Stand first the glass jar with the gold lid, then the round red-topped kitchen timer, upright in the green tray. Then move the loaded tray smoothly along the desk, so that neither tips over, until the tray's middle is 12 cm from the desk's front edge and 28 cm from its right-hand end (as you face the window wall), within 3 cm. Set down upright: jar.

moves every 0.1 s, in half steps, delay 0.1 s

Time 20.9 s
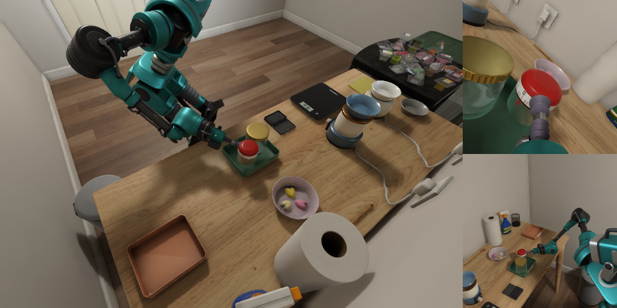C553 R508628356591516462483430431000e418569375

hold
hold
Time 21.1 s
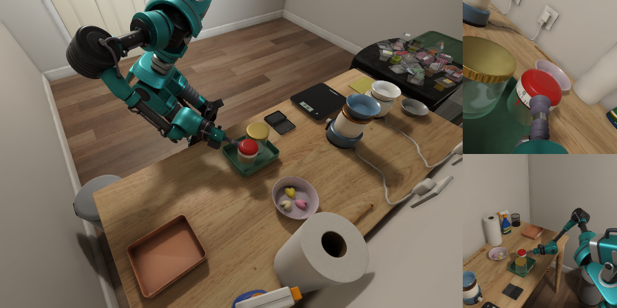C553 R508628356591515462483430431000e418569375

R500518502e506514494
R500536502e515522489
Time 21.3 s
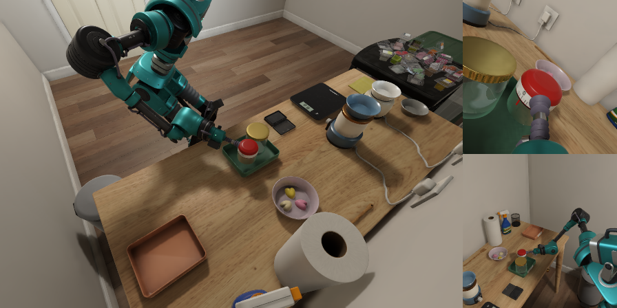C553 R508629356591515462483430431000e419570375

R500540500e517524489
R500536502e519518489
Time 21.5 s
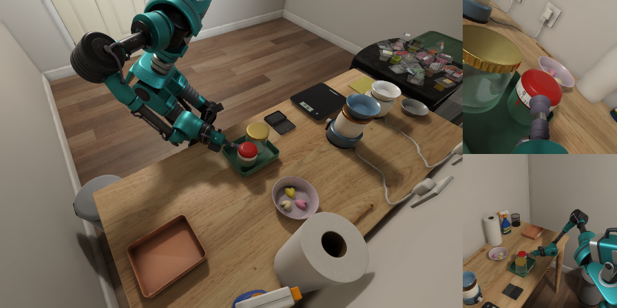C553 R508634356591515462483430431000e421573373

R500526502500500500500
R500518500502500500530
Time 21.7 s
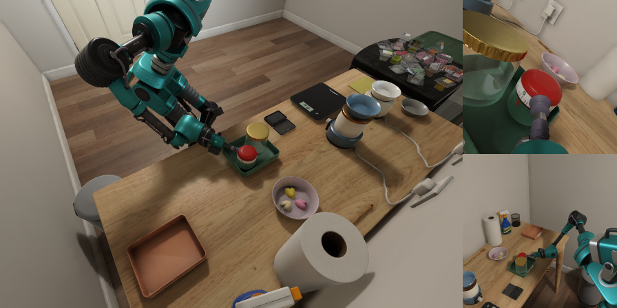C553 R508637356591515462483430431000e423575372

R500508500500500500500
hold
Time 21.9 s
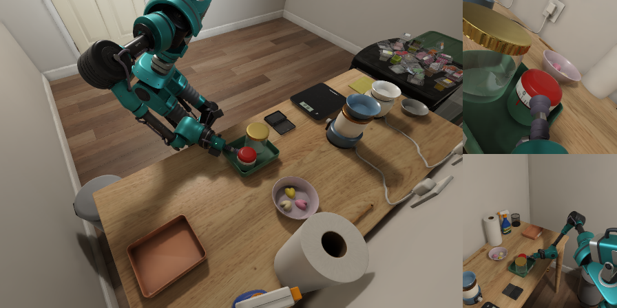C553 R508638356591515462483430430000e424575372

R500502500
hold
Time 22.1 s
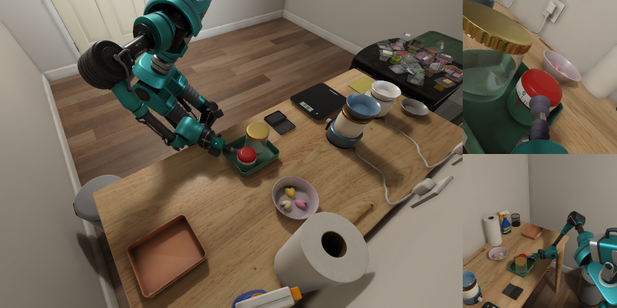C553 R508638356591515462483430431040e424575372

hold
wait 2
R488496505510508505500
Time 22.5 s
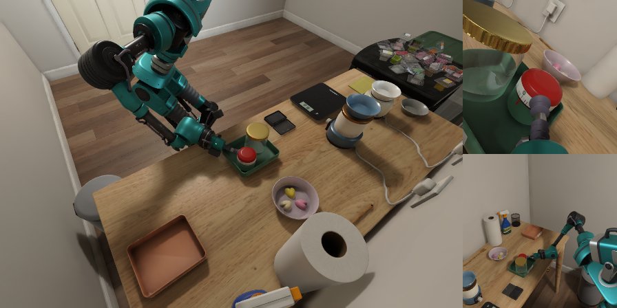C553 R508638356591515462483430431040e424575372

R477494511520516507500
R479494513524520507500
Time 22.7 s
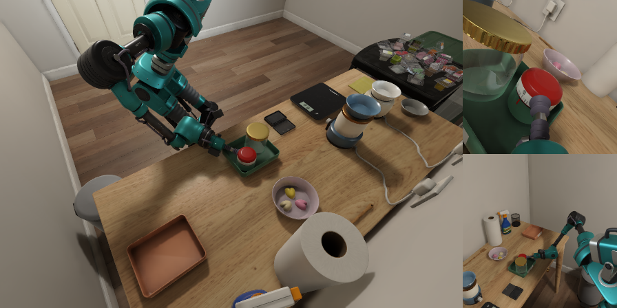C553 R506638357589520459482433428040e421573373

R487496511525522510500
R491498510525524512500
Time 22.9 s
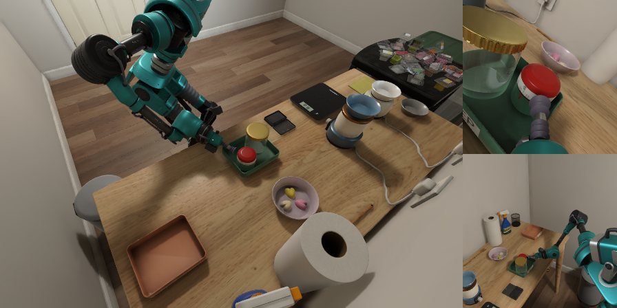C553 R504637358585526455478440423040e420571374

R493498510525524510500
R495500510527522510500
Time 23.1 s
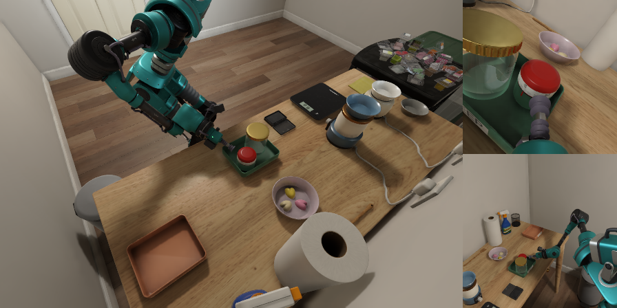C553 R503637359579535450473446420040e419570375

R497502510527522510500
R498500508525524510500
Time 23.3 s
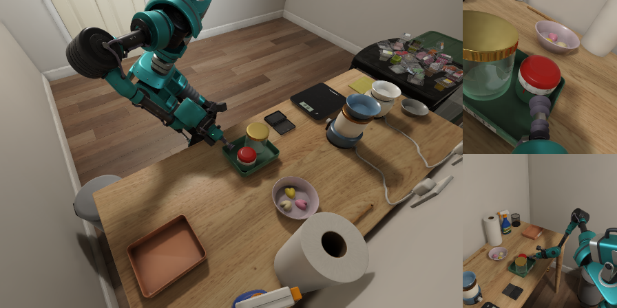C553 R503637360574543448468454417040e419569375

R498500508525524510500
R498502508525524512500
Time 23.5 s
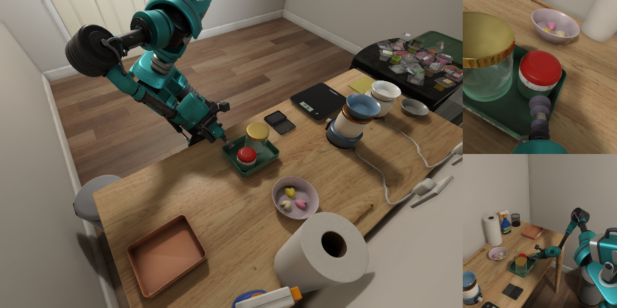C553 R503637361567551446462461416040e419567375

R498502506527524512500
R500502506527524510500
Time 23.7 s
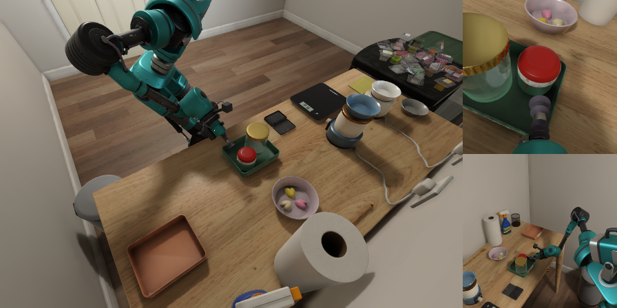C553 R502637362560559446456468416040e420566375

R500502506525524510500e506502498
R500504506525524512500
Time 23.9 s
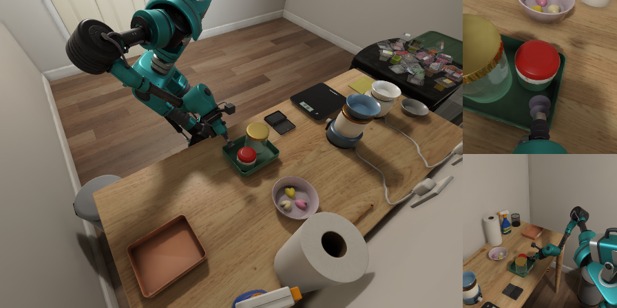C553 R502638363553567447450475417040e421566375

R500504506527524510500
R500504506527524510500
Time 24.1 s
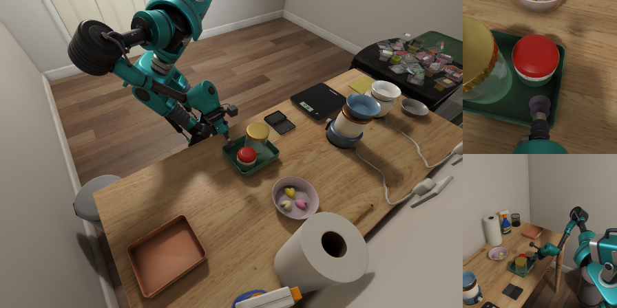C553 R502638363545574450443481420040e422566374

R500504504527524512500
R500504504527524512500
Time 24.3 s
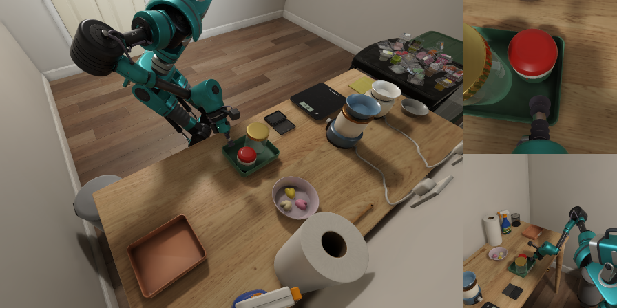C553 R502638364538581455437487424040e423566374

R500504504525524510500
R500504504525524510500
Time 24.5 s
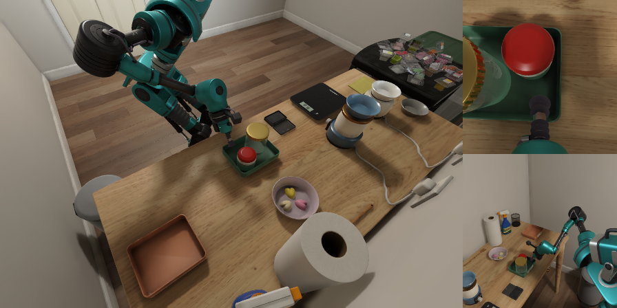C553 R502639364531586460431492428040e425566373

R500502502525522510500
R500502502519518509500
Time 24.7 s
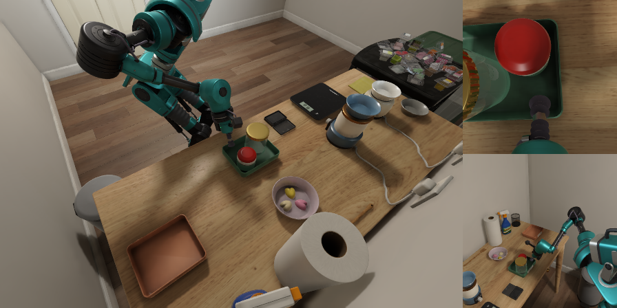C553 R502639365524591466425496434040e426567373

R500502502514512507500
R500500502508506502500
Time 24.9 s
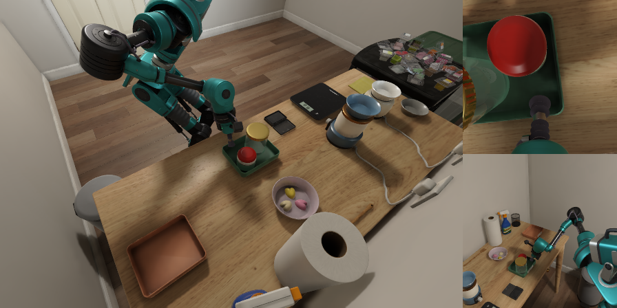C553 R502639365519594471421498439040e427568372

R500500500
hold
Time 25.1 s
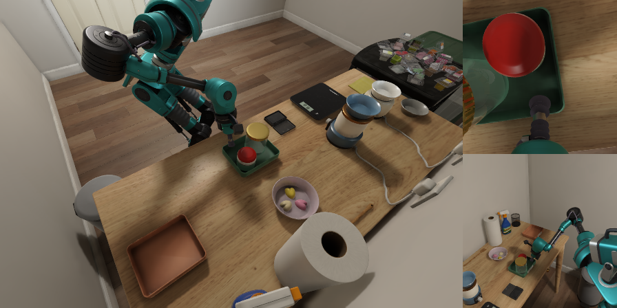C553 R502639365518595473420499440040e427568372

hold
R502516500508500506460
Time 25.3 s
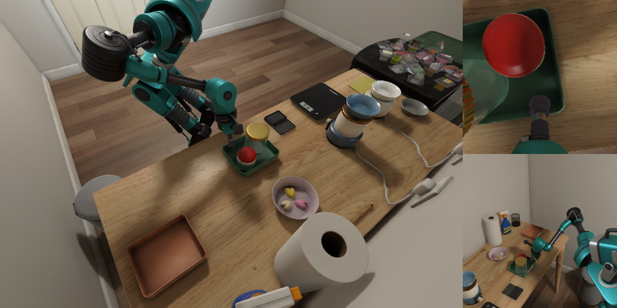C553 R502640365518595473420499440040e427568372

R502530498515500511500
R502538496519500513500
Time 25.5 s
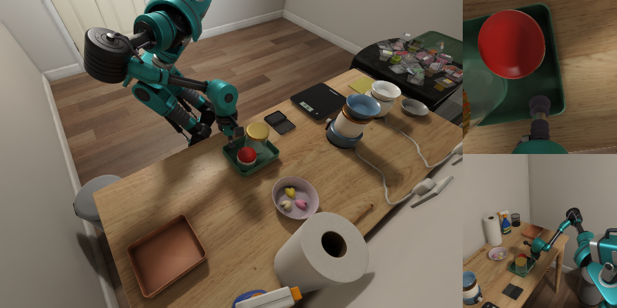C553 R503643365514597479420499440040e429570371

R502538496519500513500
R502530498513500509500
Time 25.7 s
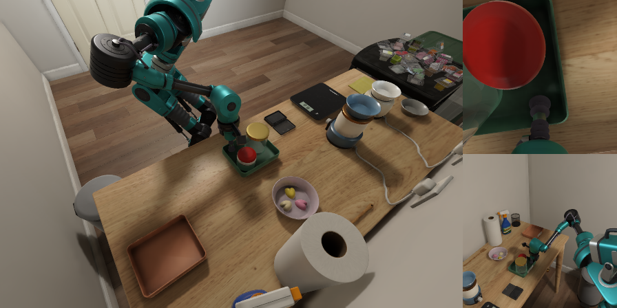C553 R503647364509599486420499440000e432573370

R500520500508500504500
R500514500
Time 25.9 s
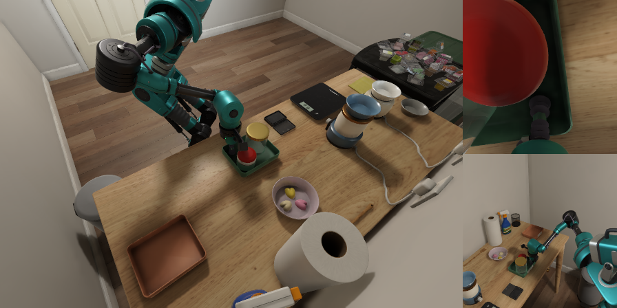C553 R503650364507599489420500440000e433574369

R500510498502500502500
R498508500
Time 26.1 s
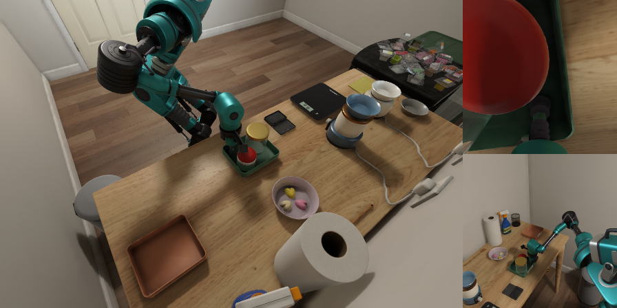C553 R503650364507599490420500440000e433575369

hold
hold
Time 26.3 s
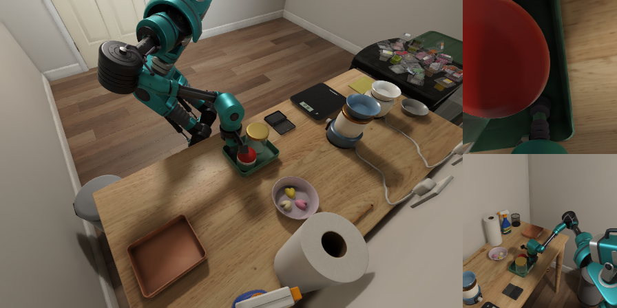C553 R503650364507599490420500440000e433575369

R488506497
R479506491
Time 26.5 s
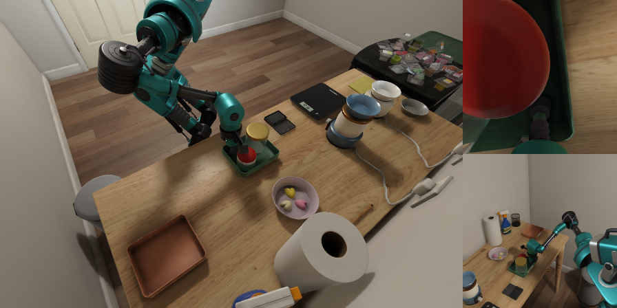C553 R502650364507599490420500440000e433574369

R467506486
R461506482e477482509
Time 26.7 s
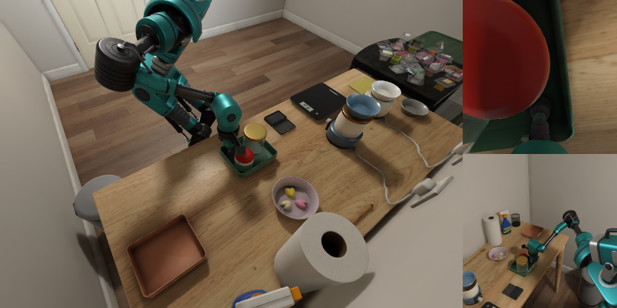C553 R499650363507599491420500440000e431572370

R453506477
R447506475
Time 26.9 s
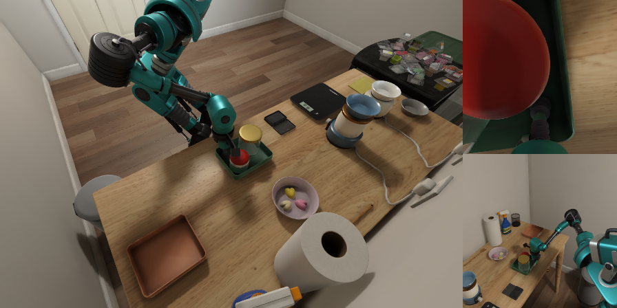C553 R495650360507599491420500440000e428570371

R442504472
R440504472
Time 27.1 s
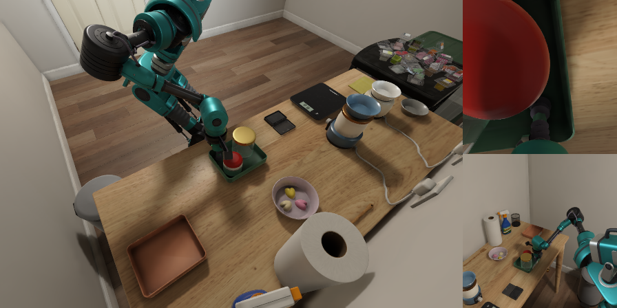C553 R489650357507599491420500439000e425566373

R440504470
R440504470
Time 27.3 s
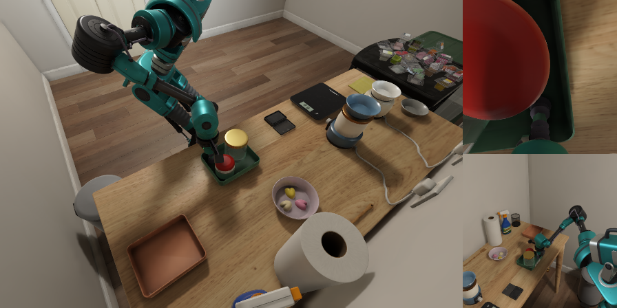C553 R483651354507599491420500439000e422562375

R440504472e473478518
R440504472
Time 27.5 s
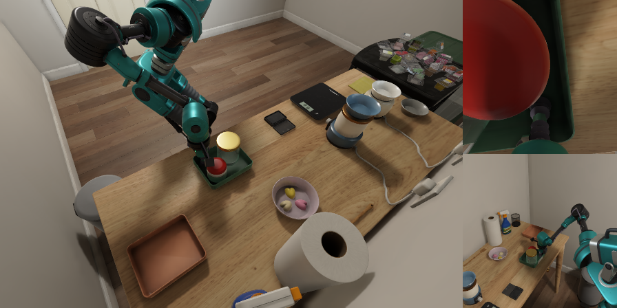C553 R476651351507599491420500439000e420560377

R440504470
R442504470
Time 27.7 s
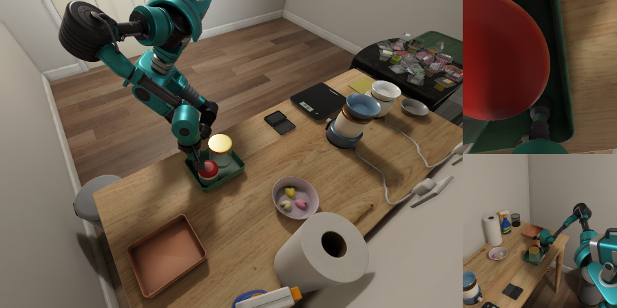C553 R470651348507599491420500439000e418558379

R445504475
R449502477
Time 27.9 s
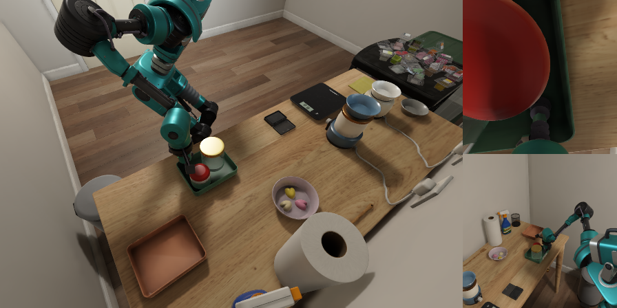C553 R464651346507599491420500440000e416556380

R457502479
R465502482
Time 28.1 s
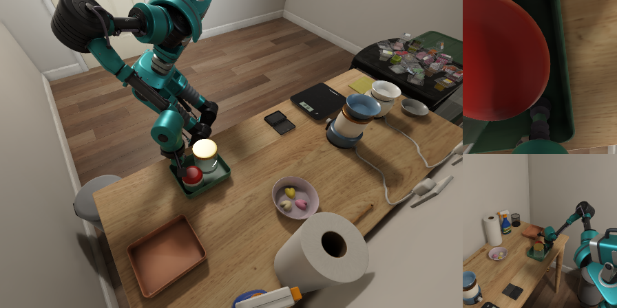C553 R460651343507599491420500440000e415555381

R473502486
R481502491
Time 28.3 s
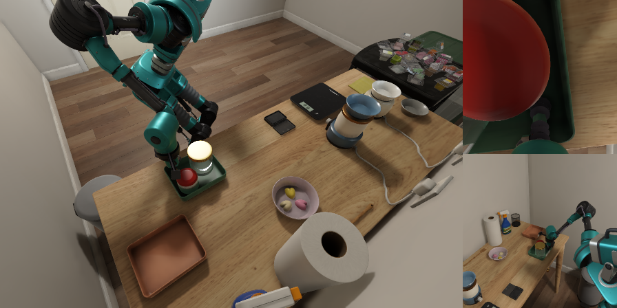C553 R457651342507599491420500440000e415555382

R490502495
R496502498
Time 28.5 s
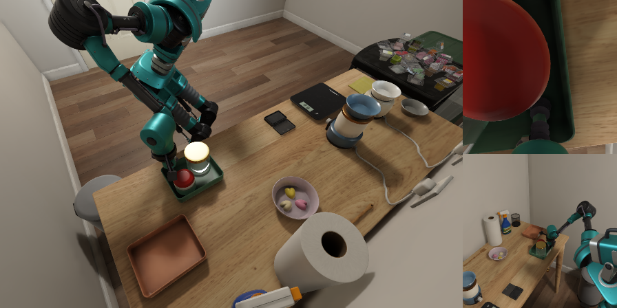C553 R456651341507599491420500440000e415554382

hold
hold
R498502500498500500530
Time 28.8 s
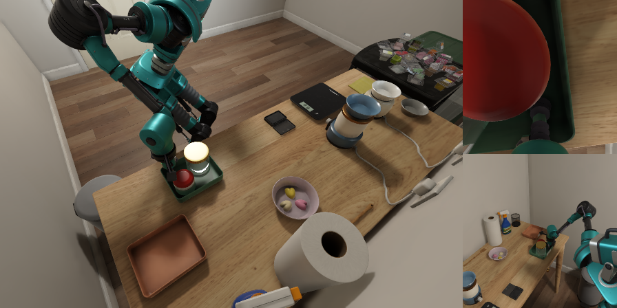C553 R456651341506599491420499440000e415554382

hold
hold
